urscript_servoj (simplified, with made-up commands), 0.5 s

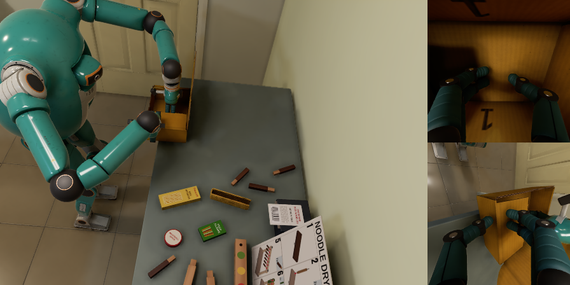R joints 48 61 -33 116 96 -73 -38, 401 -126 930, -1 61 -80, -1 80 61, 22, tips 0 -18 143, 12 20 145, -12 21 145. L joints 82 31 -68 91 76 -91 -17, 450 13 868, 1 0 -100, 3 100 0, 32, tips 0 25 144, 12 -24 145, -12 -24 145. Torso joints 473. Base. Camera 556 -1010 1956, 5 63 -77, 99 3 10
right: servoj([0.8344, 1.0676, -0.5837, 2.0163, 1.6732, -1.2675, -0.6681])
right: rq_move(211)
right: set_thumb([0.000, -0.018, 0.143])
right: set_index([0.012, 0.020, 0.145])
right: set_middle([-0.012, 0.021, 0.145])
left: servoj([1.4270, 0.5324, -1.1835, 1.5876, 1.3207, -1.5851, -0.2942])
left: rq_move(191)
left: set_thumb([0.000, 0.025, 0.144])
left: set_index([0.012, -0.024, 0.145])
left: set_middle([-0.012, -0.024, 0.145])
set_torso([0.473])
set_base([0.000, 0.000, 0.0000])

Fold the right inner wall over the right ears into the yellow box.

right: servoj([1.0236, 1.0147, -0.7330, 2.0427, 1.5144, -1.4446, -0.4611])
right: rq_move(215)
right: set_index([0.012, 0.019, 0.145])
right: set_middle([-0.012, 0.019, 0.145])
left: servoj([1.4148, 0.5289, -1.1959, 1.5810, 1.3105, -1.5745, -0.2984])
left: rq_move(186)
left: set_thumb([0.000, 0.025, 0.145])
left: set_index([0.012, -0.026, 0.146])
left: set_middle([-0.012, -0.026, 0.146])
set_torso([0.472])
set_base([0.000, 0.000, -0.0001])
